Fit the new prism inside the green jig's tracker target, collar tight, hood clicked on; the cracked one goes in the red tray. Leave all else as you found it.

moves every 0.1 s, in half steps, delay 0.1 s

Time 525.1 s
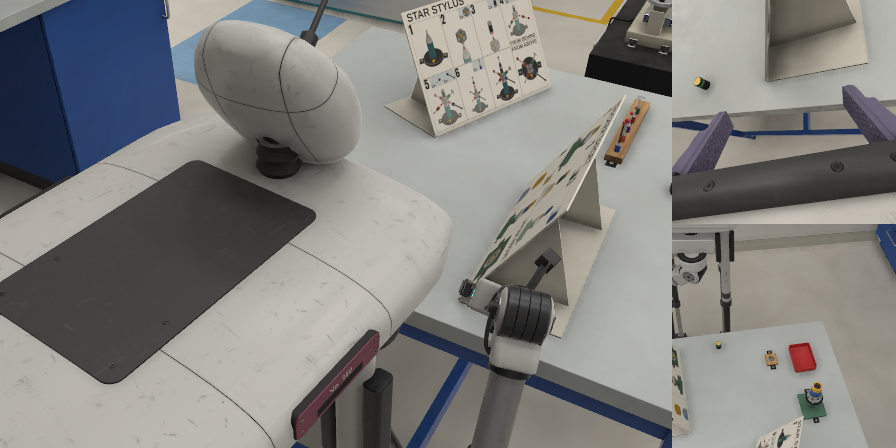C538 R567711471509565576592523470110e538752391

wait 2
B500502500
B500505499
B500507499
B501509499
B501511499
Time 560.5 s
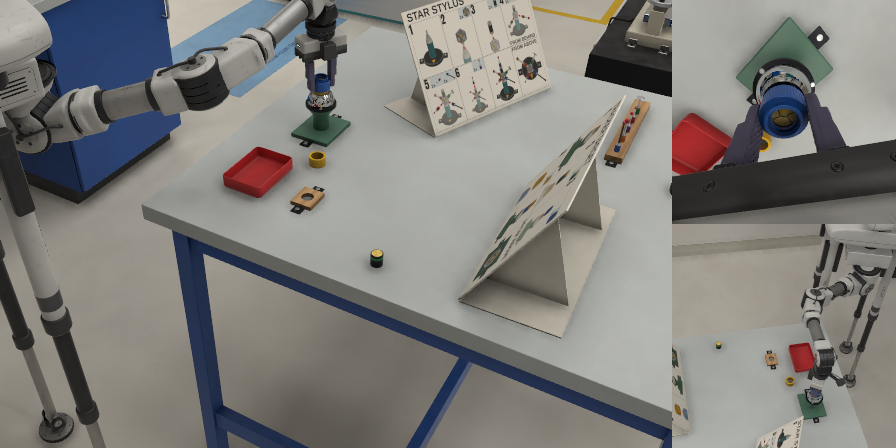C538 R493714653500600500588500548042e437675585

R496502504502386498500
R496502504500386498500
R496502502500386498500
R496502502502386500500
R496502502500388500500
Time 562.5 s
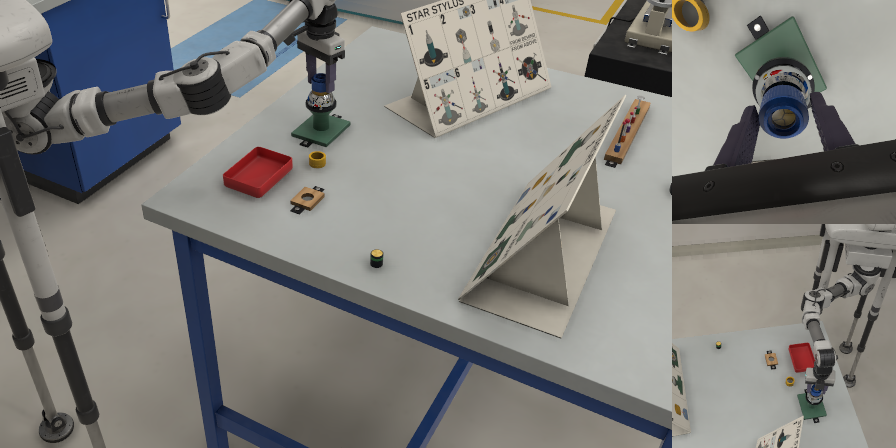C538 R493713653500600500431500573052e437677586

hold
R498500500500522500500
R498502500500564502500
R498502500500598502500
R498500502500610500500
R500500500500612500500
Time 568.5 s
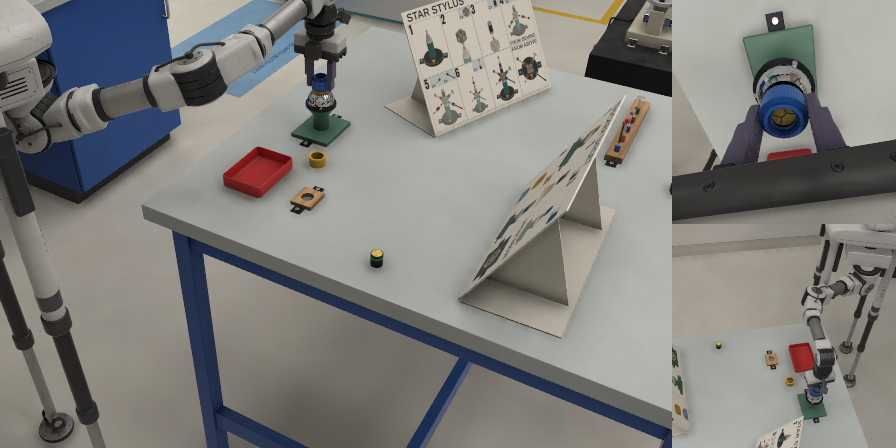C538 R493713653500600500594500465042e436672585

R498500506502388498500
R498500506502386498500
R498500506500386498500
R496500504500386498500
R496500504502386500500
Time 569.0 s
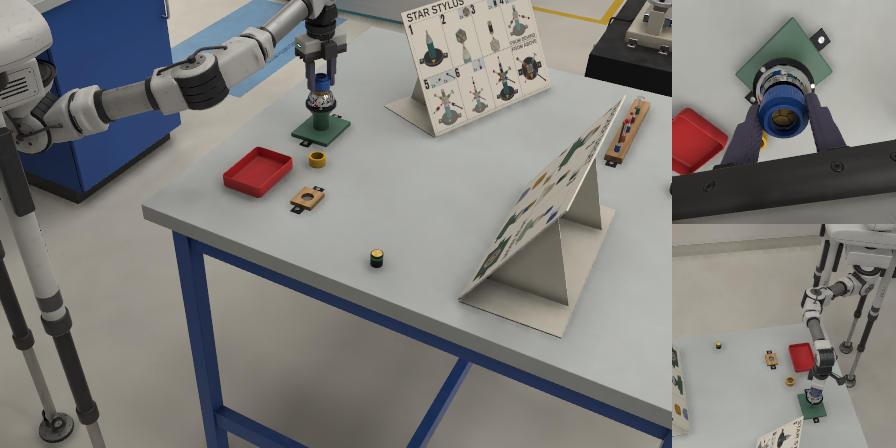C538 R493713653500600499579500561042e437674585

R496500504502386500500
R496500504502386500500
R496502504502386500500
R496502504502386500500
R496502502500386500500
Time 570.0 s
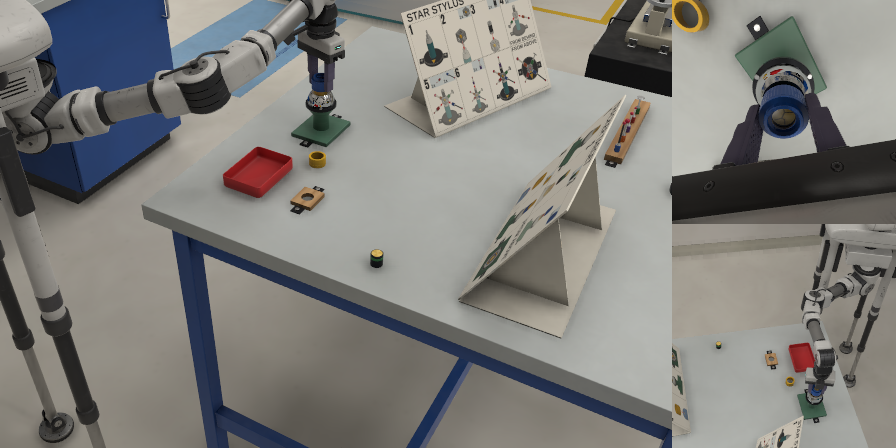C538 R493713653500600500432500573042e437677586

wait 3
R500500500500500500510
R500500500500500500509
hold
hold
R500500500500502500500
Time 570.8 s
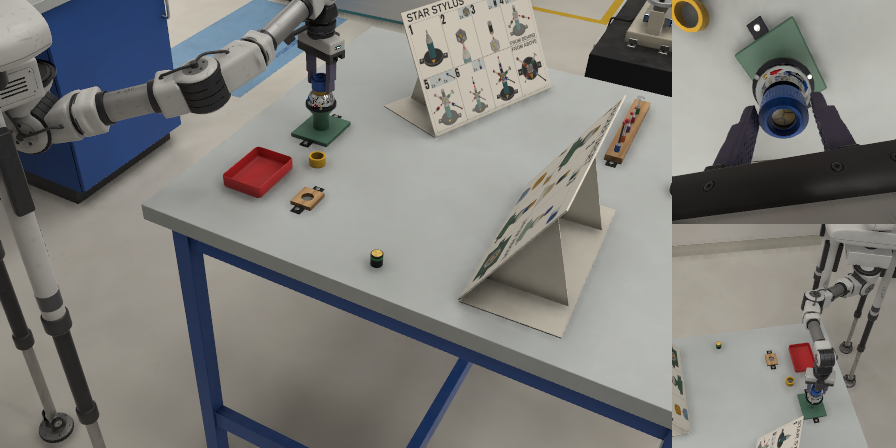C538 R493713653500600500432500573052e437677586

R498500500500532500500
R496500500500576500500
R498500500500604500500
R500500500500610502500
R500500500502612502500
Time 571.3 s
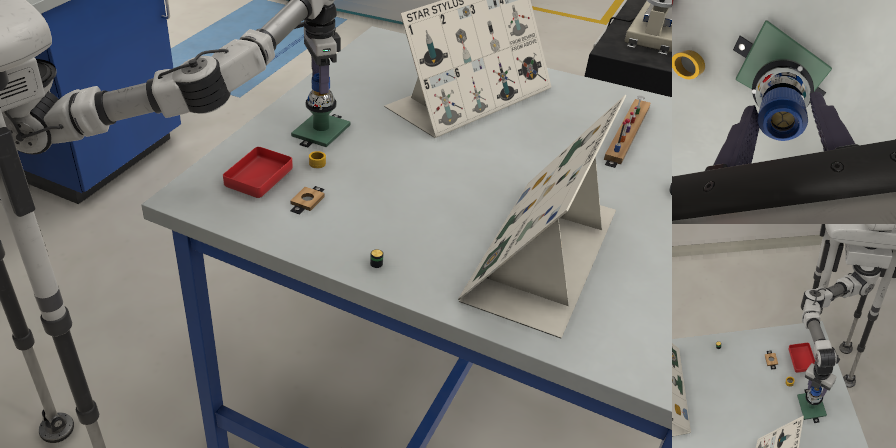C538 R493713653500600500481500598051e437676585

R500500502500612500500
R500500500500612500500
R500500500500612502500
R500500500500612502500
R500500500500612500500
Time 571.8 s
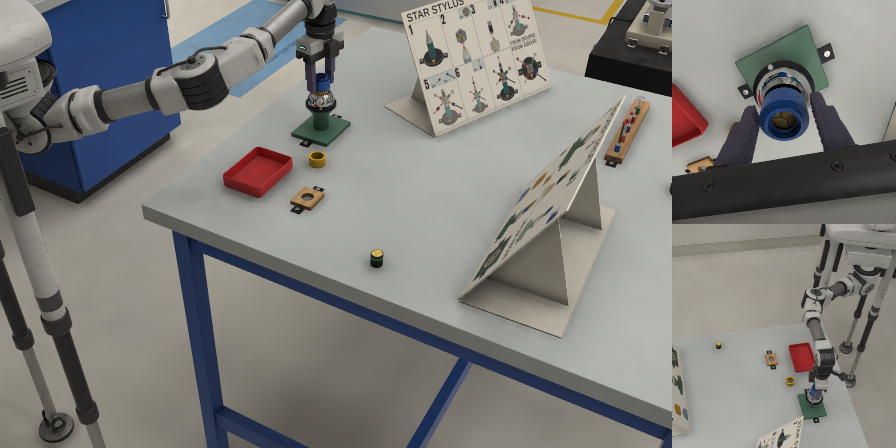C538 R493713653500600500574500567051e437675585

R500500500500612500500
R500500500500612500500
R500500500500612500500
R500500500500612502500
R500500500502612502500
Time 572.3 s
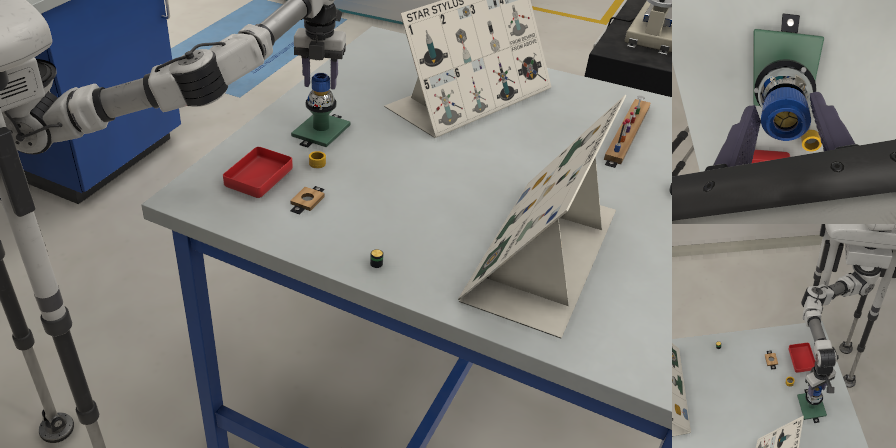C538 R492714653500600500596500471051e436672585

R500498500500612500500
R500498500500612500500
R500500500500612500500
R500500500500612502500
R500500500500612502500
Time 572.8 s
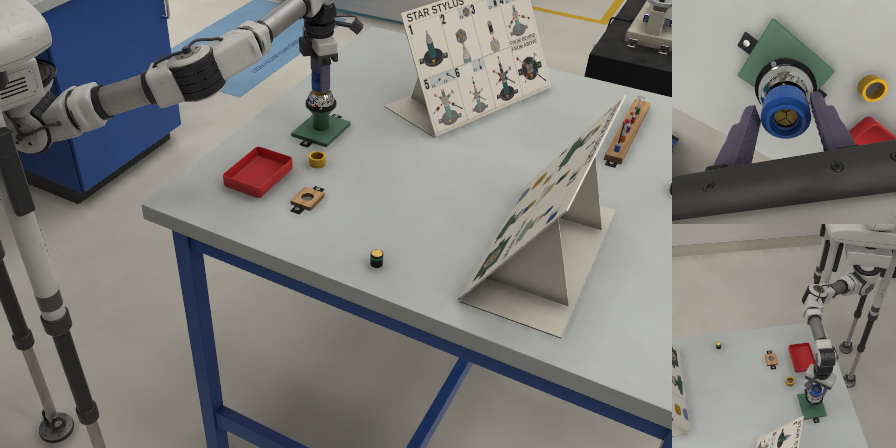C538 R492714653500600500525500403051e435670585

R500500500500612500500
R500500500500612500500
R500500500500612502500
R500500502500612502500
R500500500500612500500
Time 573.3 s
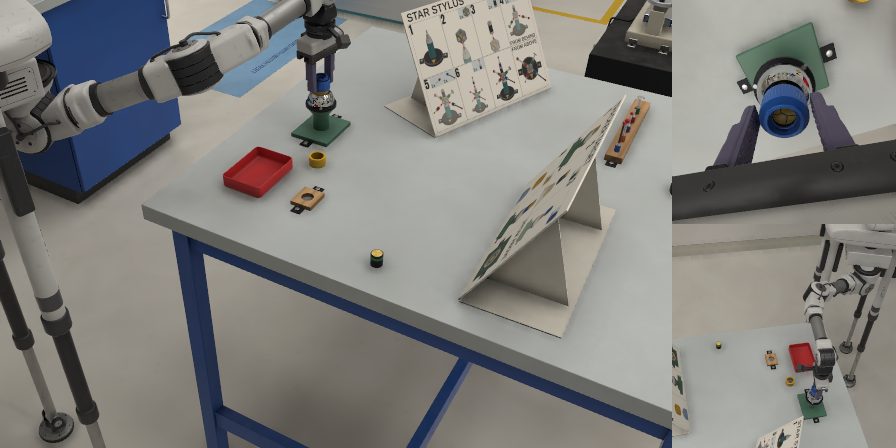C538 R493714653500600500430500429051e434667586

R500498500500612500500
R500498500502612502500
R500500502502610502500
R500500500500580500500
R500500500500536500500
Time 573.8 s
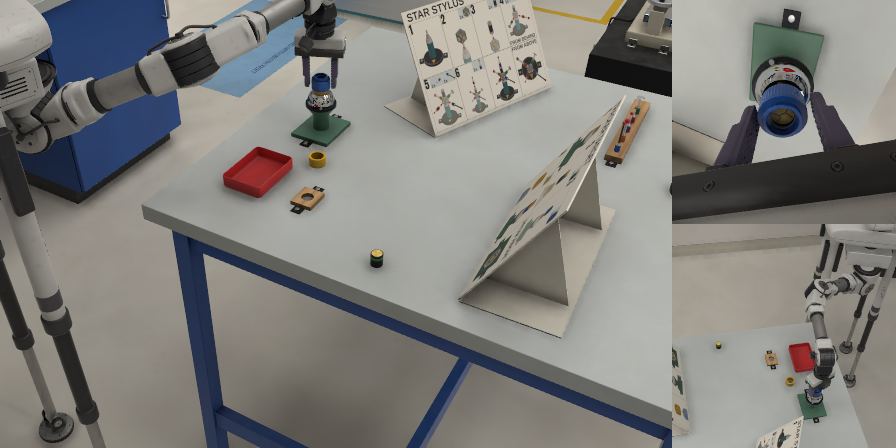C538 R493714653500600500402500521051e433663586

hold
R500500500
R500500500500498500460
R500500500500500500460
R500500500500500500460
hold
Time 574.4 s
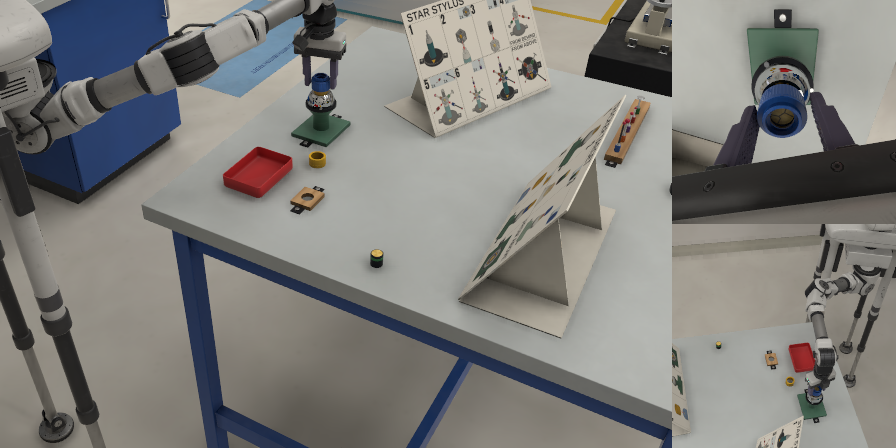C538 R493713653500600500404500528051e433663586

R500500500500500500460
R498500502500500500490
R498500502500498500490
R498500502500468500490
R498500500500424500500
R498500500500398500500
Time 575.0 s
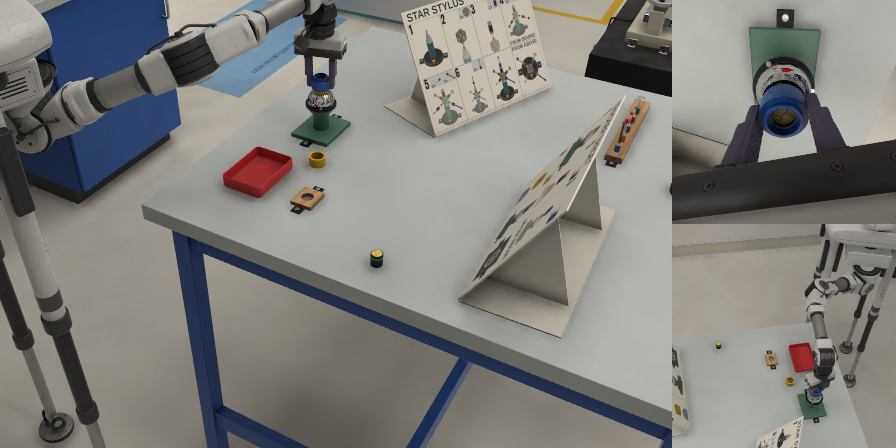C538 R493713653501600500403500526042e433663586

R498500500498390500500
R498498500500390498500
R500498500500390498500
R500498502500390498500
R500498502500390498500
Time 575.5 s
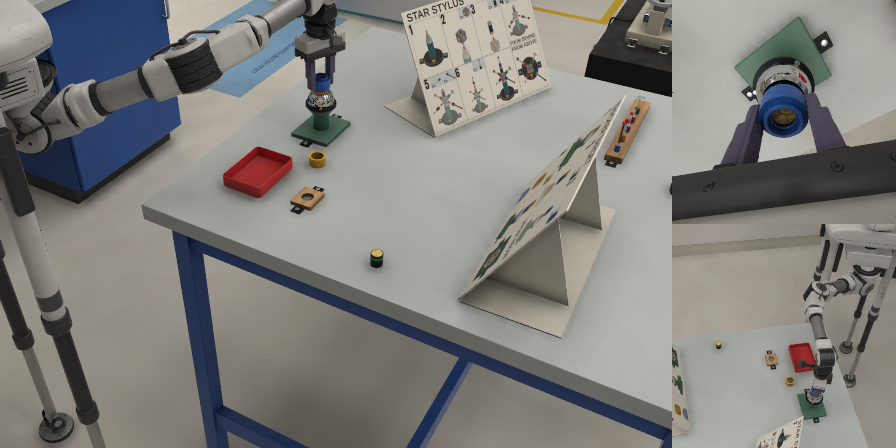C538 R492713653500600500428500430042e434666586

R500498502500390498500
R502498502502390498500
R502498502502390498500
R502498504502390498500
R502498504502390498500
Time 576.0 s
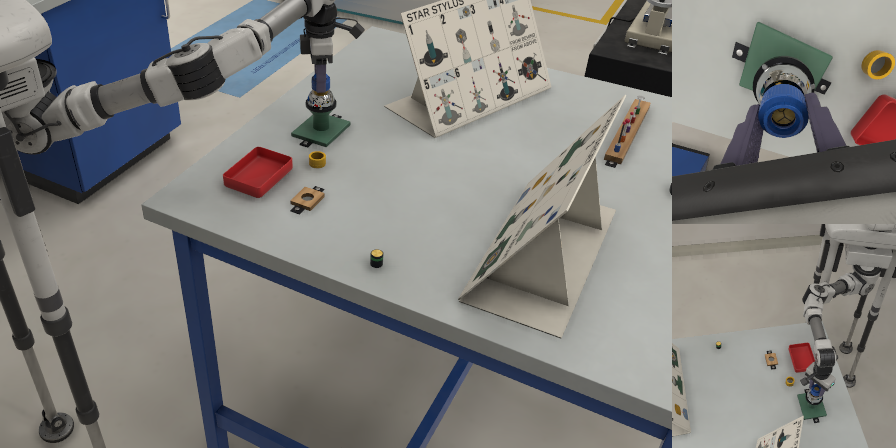C538 R492713653499600499520499402042e435669586

R502498504502390498500
R500496504502390498500
R500496506504390498500
R500496506504390498500
R500496506502392500500
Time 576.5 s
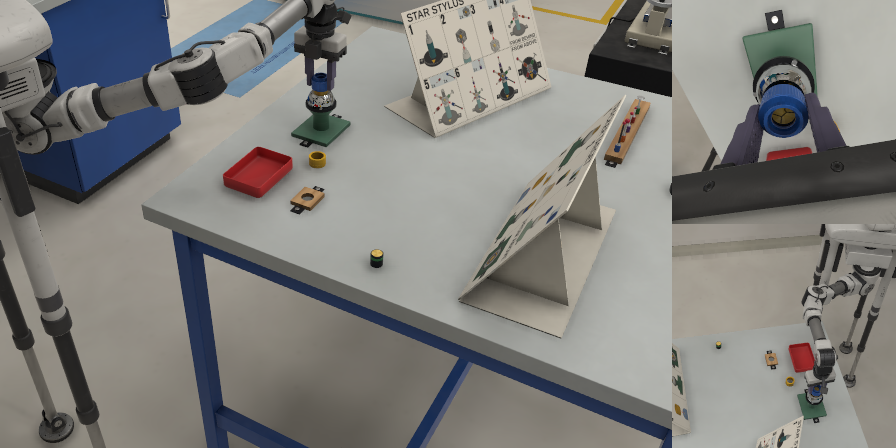C538 R493713652500600499594500465042e436672585

R498496506502422500500
R498498506502464500500
hold
hold
R498474504502504500500
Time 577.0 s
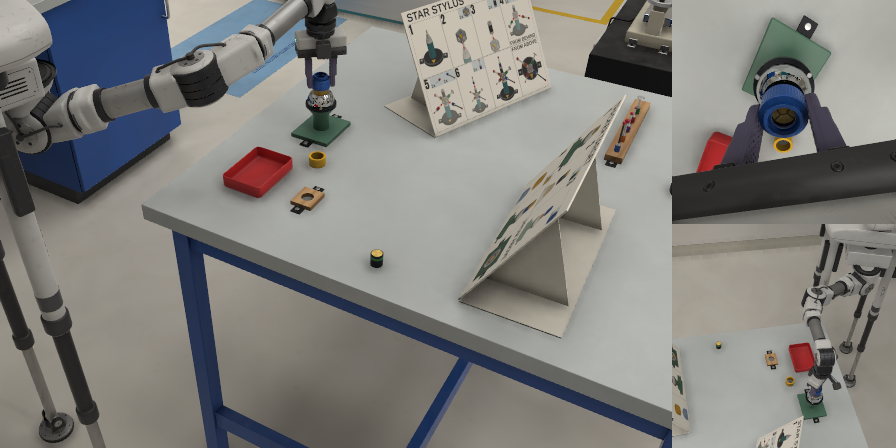C538 R493713653500600499598500519042e436673586

R500452500502508500500
R506450482502520500500
R516466460500530500500
R525480448500536500500
R527488446500538500500
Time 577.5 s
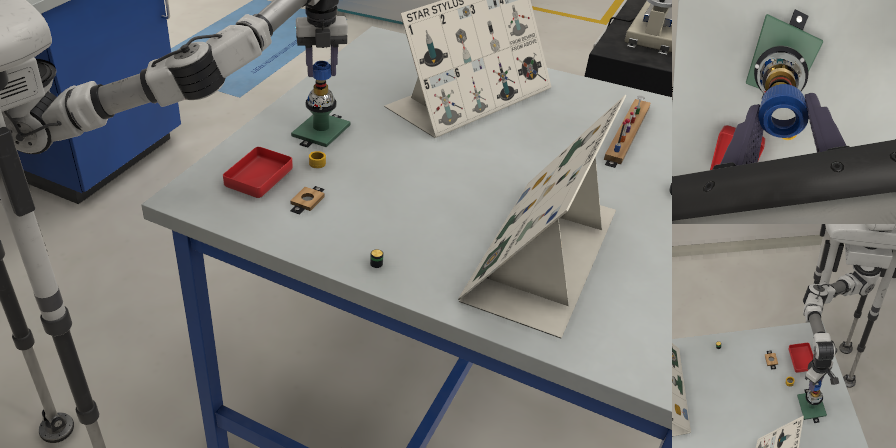C538 R494704649500600500600500507042e435669585

R525494444498538500500
R525496442498538500500
R525498442500538500500
R525500444500538500500
R525506444500538502500
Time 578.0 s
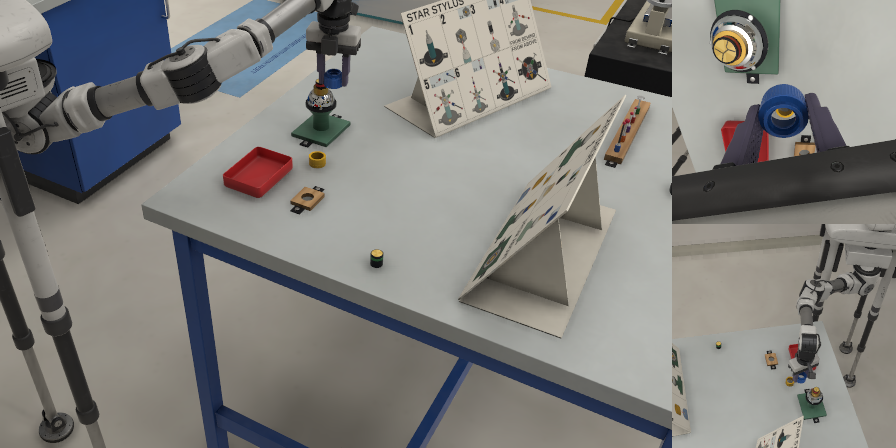C538 R501702634500600500596500472042e434668579

R525510446500536502500
R525518446500536500500
R522524450498538500500
R520534454498538500500
R518542462500538500500
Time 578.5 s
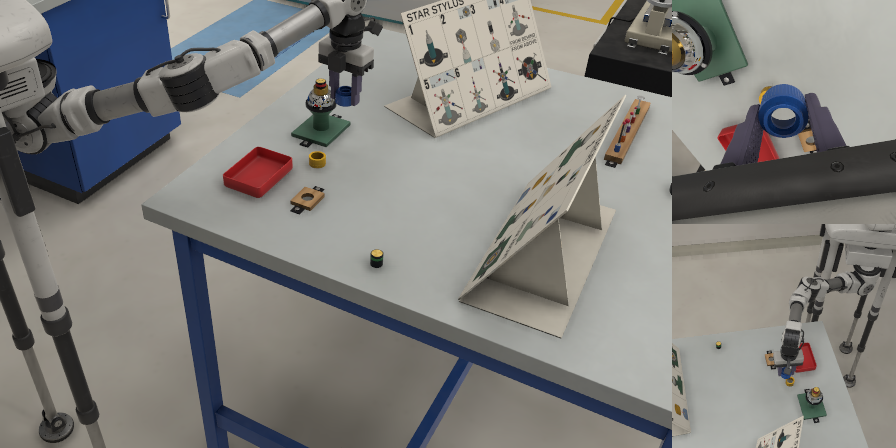C538 R507706620499600500581500441042e434669573

R514550470500536500500
R512554476500536500500
R508556484500538500500
R504558488500538500500
R502560494500536500500
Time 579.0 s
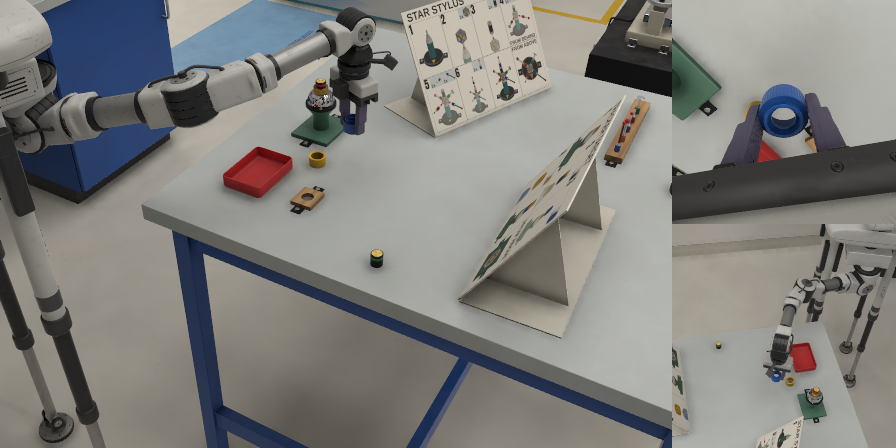C538 R511719613499600500556500417042e435675568

R502562498500536500500
R502560500500538500500
R500560500500536500500
R500554500500528500500
R500546500500520500500
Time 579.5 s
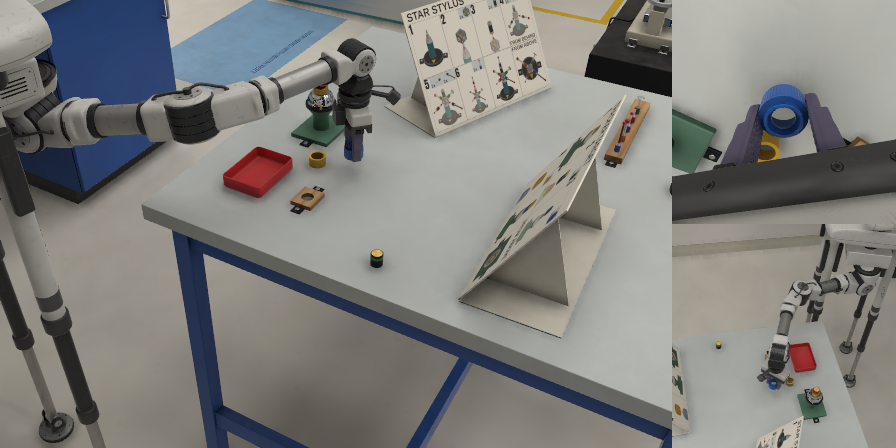C538 R511735612499600500525500403042e435682564

R500534500500512500500
R500522500
hold
R500504500
hold
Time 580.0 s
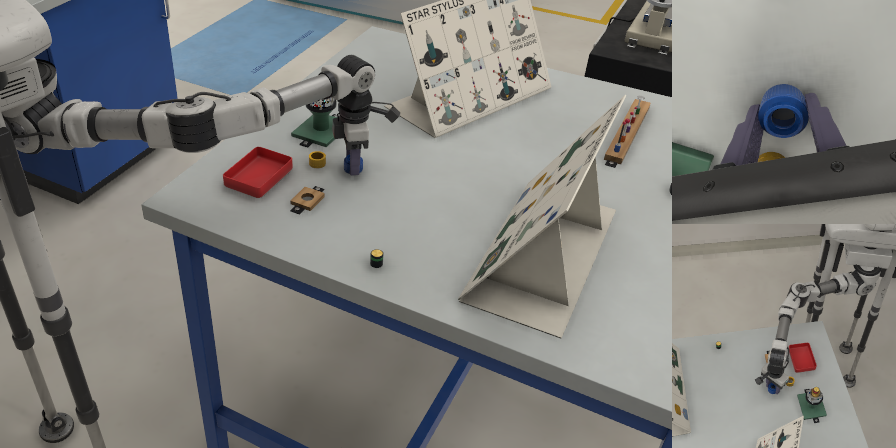C538 R511743612499600500515500401042e436685563

hold
R500502500500498500516
hold
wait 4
R500498502
hold
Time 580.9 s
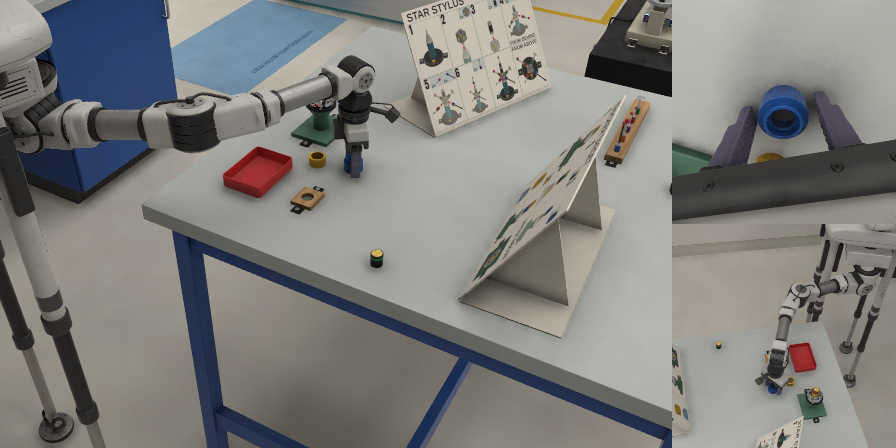C538 R511743612499600500516500401058e436686563

hold
hold
R500472500
R500444500500500498488
R502416500502496492500
R504402502504492486500
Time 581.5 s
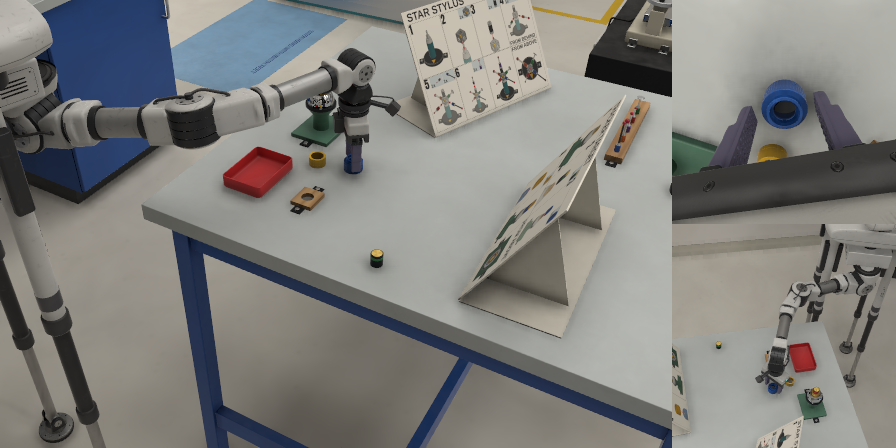C538 R511737612500600500516500401058e435683564

R502392510506490480500
R496394520506488480500
R484402538506488480500
R475416558508488480500
R467440580508488480500
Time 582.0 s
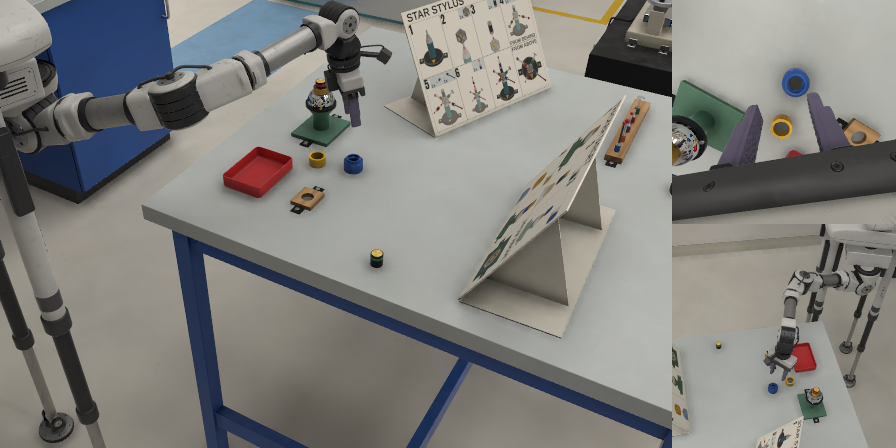C538 R510711616516599505525501403046e431669559

R461462592506488480500
R455484600506488480500e498494504
R455498600506488480500e510518508
R457512596506488480500e514526510
R461520588506490482500
